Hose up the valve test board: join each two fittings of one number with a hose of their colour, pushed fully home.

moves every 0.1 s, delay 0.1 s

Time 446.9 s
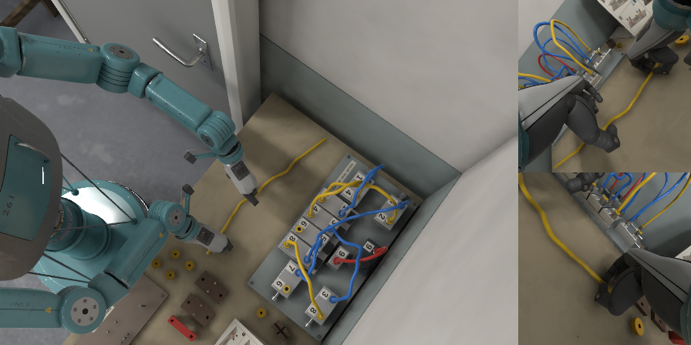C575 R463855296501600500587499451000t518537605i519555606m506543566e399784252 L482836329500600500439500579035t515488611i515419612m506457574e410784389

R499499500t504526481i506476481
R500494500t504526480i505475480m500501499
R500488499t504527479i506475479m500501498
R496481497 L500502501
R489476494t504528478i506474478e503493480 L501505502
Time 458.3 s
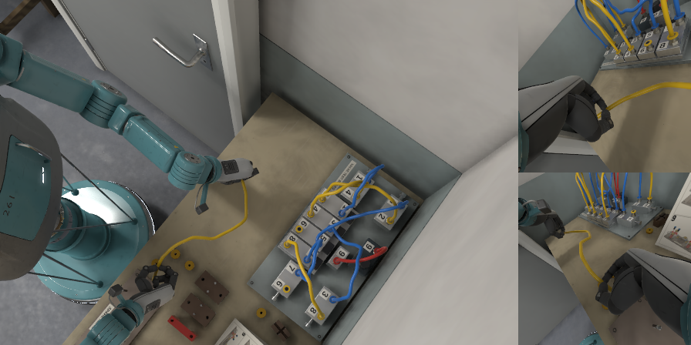C575 R431828279483556581594535495000t518539606i519555608m506545563e368767193 L481833335505600503407506464000t518460606i519444608m506455563e399796371

R518499512509501495500 L501491507489484499500e501499501
R519499512508502494500 L501491508488485498500e502499509
R519500513508503493500 L501491510487485497500e501500513
R519500513507504493500 L501491510487486496500e500501517
R519499514506505493500 L500491510486488495500e499501523
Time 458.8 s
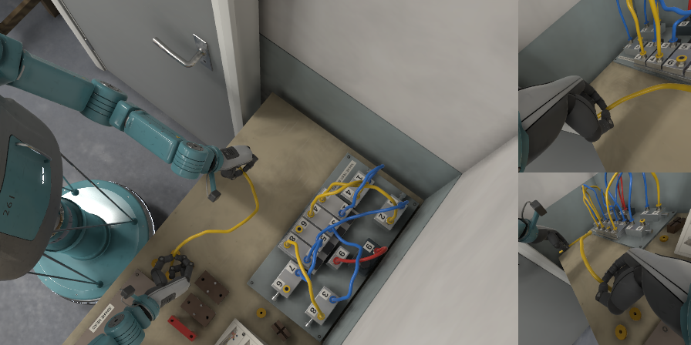C575 R441827286490543590597525498000t518539606i519555608m506545563e372773199 L482828338509598484422497438000t518460606i519444608m506455563e399796373

R520498515505506493500e511509513 L499491510486489493500e497502526
R519499517504507493500e525492512 L498491510486489491500e493504525
R519498516503509493500e533483512 L498491510487490490500e488508519
R520498514503510494500e530485515 L498491509488490489500e483511514
R520499514502511495500e524494518 L498491510488490487500
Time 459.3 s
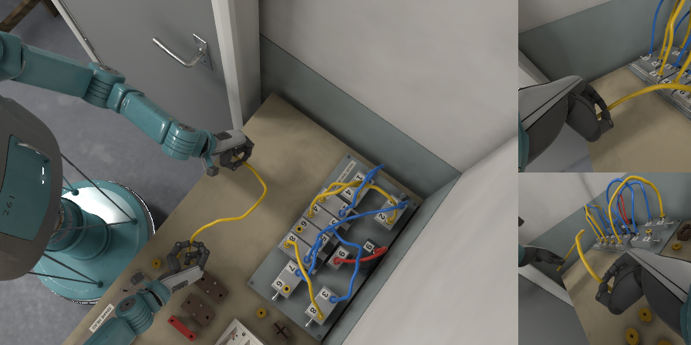C575 R453826295508535593598513487000t518539606i519555608m506545563e384773207 L482823343530588462436489424000t518460606i519444608m506455563e395799386

R519498516501512495500 L498491510489491486500
R518498517500512495500 L497492510491492485500
R518498517500513495500 L497491509492491484500
R518498517500514496500 L497491509492491484500
R518498518500514497500 L496490510493491484500
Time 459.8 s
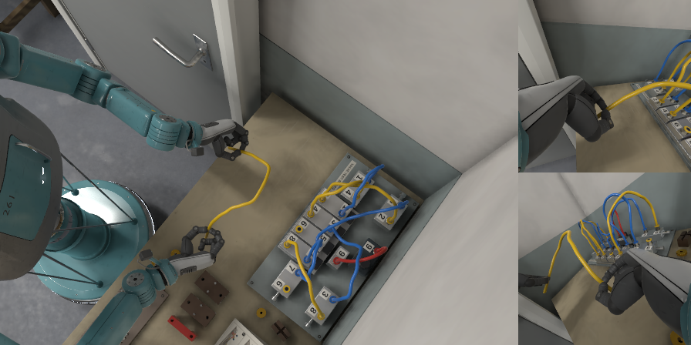C575 R464825303531531590594504466000t518539606i519555608m506545563e393775219 L482817348558568455447490416000t518460606i519444608m506455563e383805390

R518497519499514498500 L496490510495491483500
R518496520499515498500 L496490510496491482500
R518496520500515498500 L496490510497491482500e482507499
R518496520500515499500 L496490510498491483500e485506498
R517496519499514500500 L496490509499491484500e487505496
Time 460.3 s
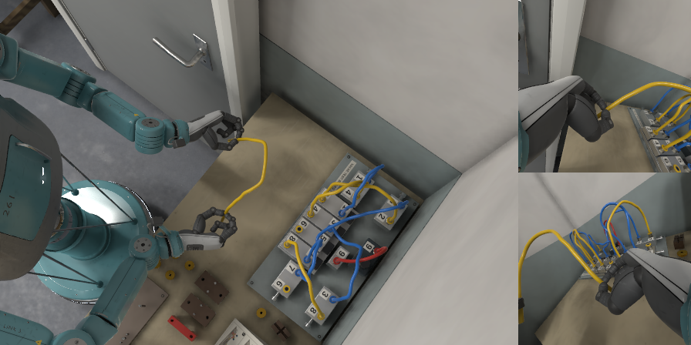C575 R474823312553530579583500445000t518539606i519555608m506545563e398779232 L481811353580545460457496410000t518460606i519445608m506455563e374809390

R511498512499509500500 L497493506499494490500e492503496
R504499504 L499497502500498496500e497501498
R500500500500501500500
hold
hold
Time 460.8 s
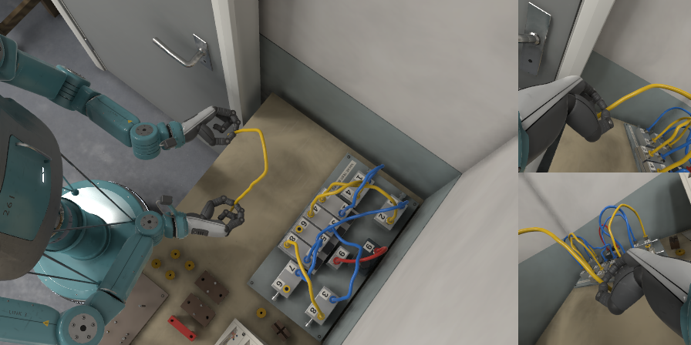C575 R479822317563531571575500434000t518539606i519555608m506545563e400781242 L480808356589531467465501406000t518460606i519445608m506455563e371810388

hold
hold
hold
hold
hold
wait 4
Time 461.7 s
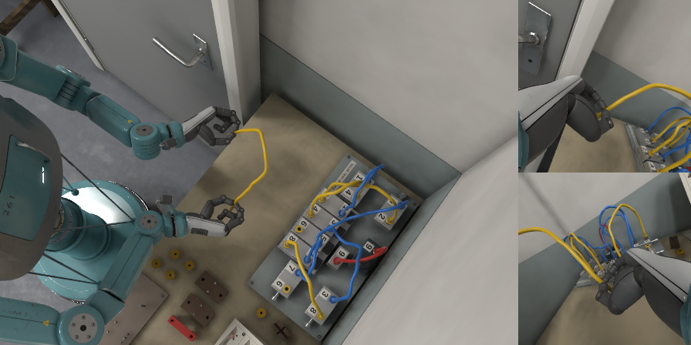C575 R479822317563531571575500434000t518539606i519555608m506545563e400781242 L480808356589531467465501406000t518460606i519444608m506455563e371810388

hold
hold
hold
hold
hold
hold
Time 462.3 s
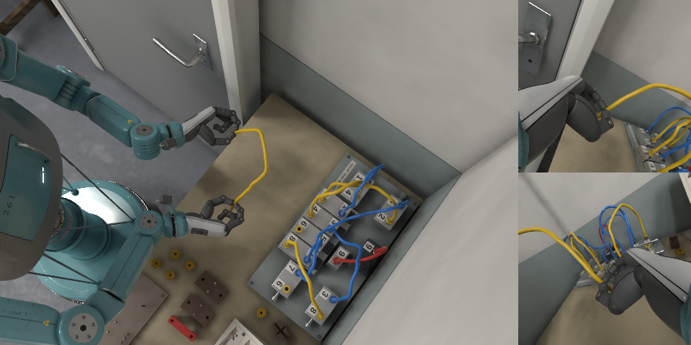C575 R479822317563531571575500434000t518539606i519555608m506545563e400781242 L480808356589531467465501406000t518460606i519444608m506455563e371810388

hold
hold
hold
hold
hold
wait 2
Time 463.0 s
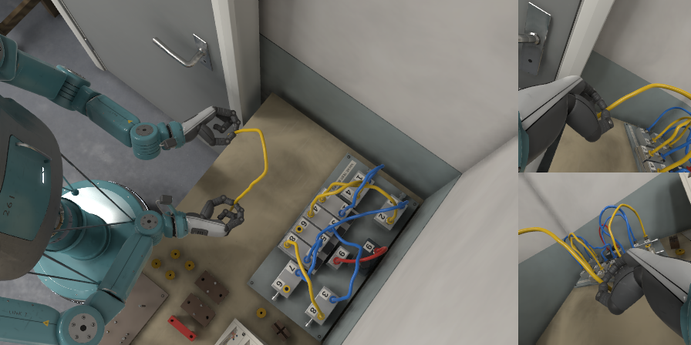C575 R479822317563531571575500434000t518539606i519555608m506545563e400781242 L480808356589531467465501406000t518460606i519444608m506455563e371810388

hold
hold
hold
hold
hold
hold
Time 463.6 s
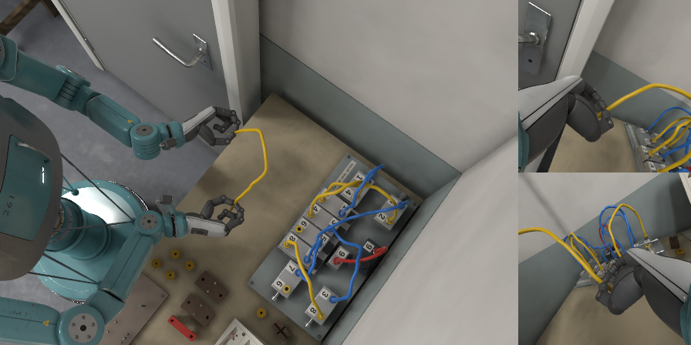C575 R479822317563531571575500434000t518539606i519555608m506545563e400781242 L480808356589531467465501406000t518460606i519444608m506455563e371810388

hold
hold
hold
hold
hold
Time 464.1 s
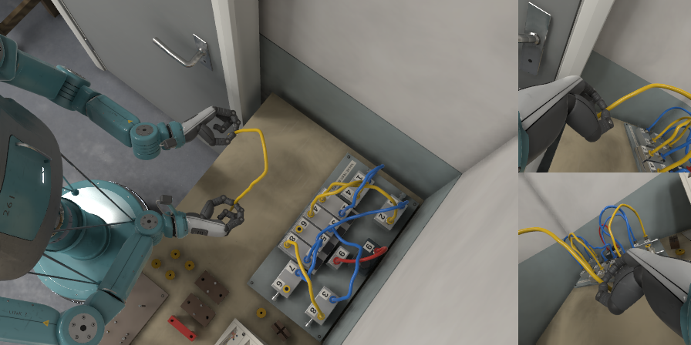C575 R479822317563531571575500434000t518539606i519555608m506545563e400781242 L480808356589531467465501406000t518460606i519444608m506455563e371810388

hold
hold
hold
hold
hold
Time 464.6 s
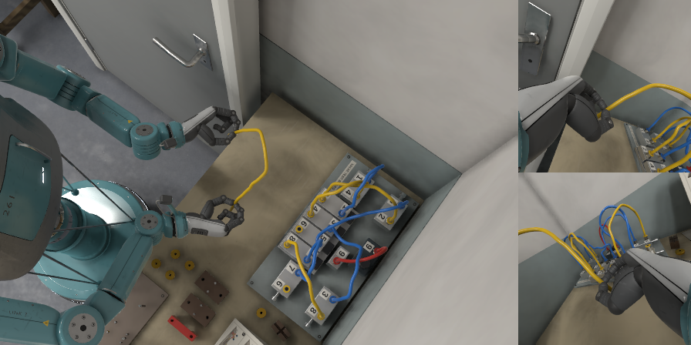C575 R479822317563531571575500434000t518539606i519555608m506545563e400781242 L480808356589531467465501406000t518460606i519444608m506455563e371810388

hold
hold
hold
B502500499
B510498492
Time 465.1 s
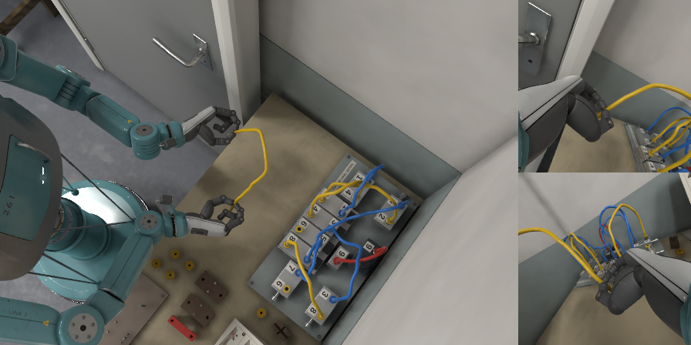C575 R479822317563531571575500434000t518539606i519555608m506545563e400781242 L480808356589531467465501406000t518460606i519444608m506455563e371810388

B523494479
B536490466
B547487456
B553485451
B554485450
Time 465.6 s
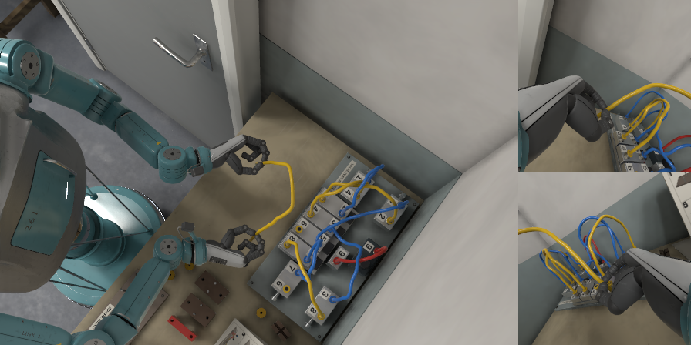C575 R494822293571531563567500426000t518539606i519555608m506545563e406781230 L500808332585531457454501411000t518460606i519444608m506455563e391810379

B550486453
B541488461
B529492472
B515496486
hold
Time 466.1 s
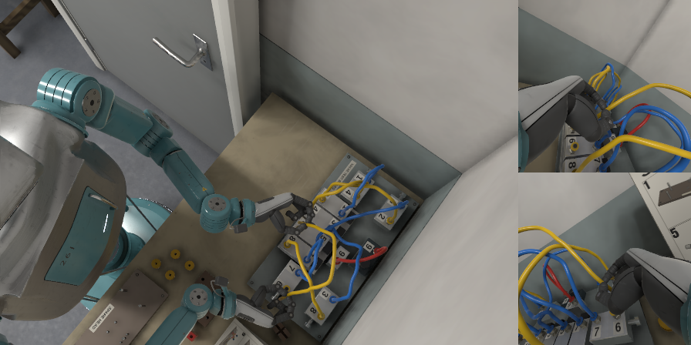C575 R511823260579531553555500417000t518539606i519555608m506545563e415781209 L522808298577532445442501419000t518460606i519444608m506455563e424810358

hold
hold
hold
hold
hold
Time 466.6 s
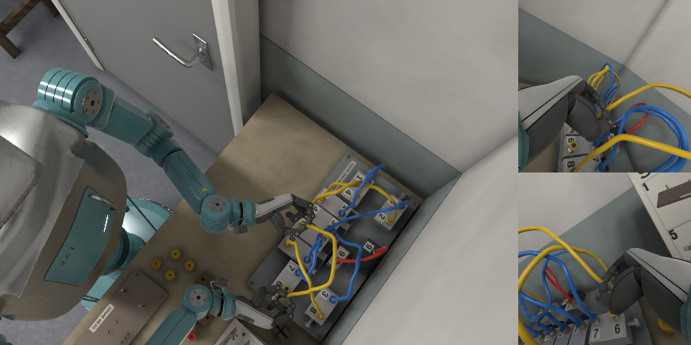C575 R511822261579531553555500417000t518539606i519555608m506545563e415781209 L522808298577532445442501419000t518460606i519444608m506455563e425810358

hold
hold
hold
hold
hold
